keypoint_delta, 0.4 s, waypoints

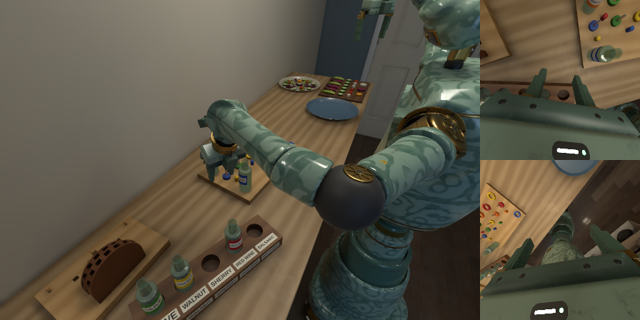R 496 191 1016, 0 100 0, 93 0 36, 110. L -63 441 511, -15 96 23, 87 2 49, 51. Base. Camera 653, -1 61 79, 100 2 0

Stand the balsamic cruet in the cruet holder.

R500500500 L559515626531504474515504516 B500500500
